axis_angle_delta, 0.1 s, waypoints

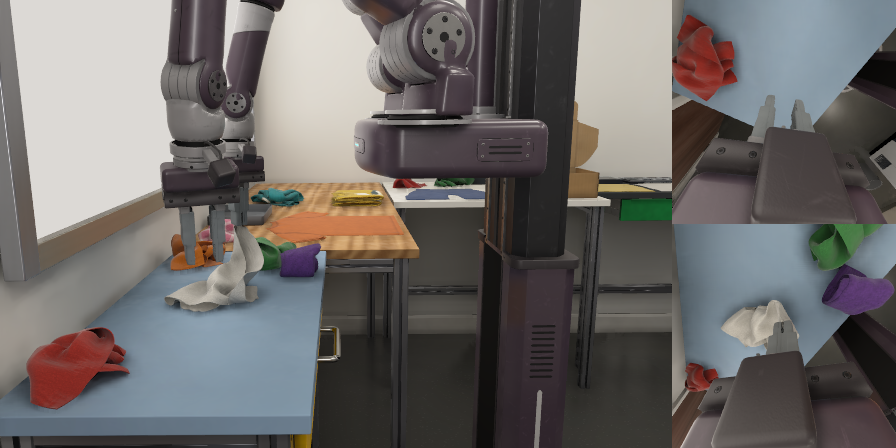R 380 -104 935, 1 1 -100, -82 -58 -1, 2. L 367 245 953, 4 -14 -99, -94 -34 2, 26. Base. Camera 183 993 1136, 0 -98 -19, -100 0 -1

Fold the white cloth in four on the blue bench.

right position: 0.0 -1.7 -1.7; rotation: -0.07 -0.96 -0.27 0.6; gripper: 0.3
left position: 0.0 0.0 0.0
base: 0.0 0.0 0.0
